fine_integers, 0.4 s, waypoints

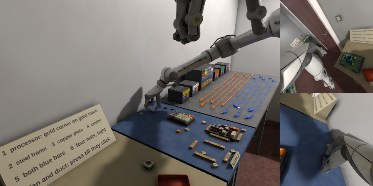R 482 -703 18, 0 0 -100, 100 1 0, 10, tips 17 32 122, 18 71 124, 7 46 80, -11 43 71. L 673 47 521, 0 0 -100, -100 0 0, 104, tips 9 10 133, 25 -112 135, 6 -113 135, -11 -113 131. Base. Camera 874 288 542, -28 -89 -36, -95 32 -4
48239,-70308,1795,-22117,-22286,-35,1042,1657,3188,12247,1768,7060,12422,686,4639,7989,-1056,4312,7113,67307,4692,52090,-22217,22210,40,10370,877,991,13309,2492,-11246,13485,650,-11256,13531,-1138,-11313,13133,0,0,0

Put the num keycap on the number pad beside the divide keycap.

48272,-70303,439,-22141,-22293,-23,1069,1607,3190,12241,1740,7031,12411,682,4655,8016,-1057,4306,7035,67278,4707,52102,-22212,22215,18,10370,877,991,13309,2492,-11246,13485,650,-11256,13531,-1138,-11313,13133,0,-6,1
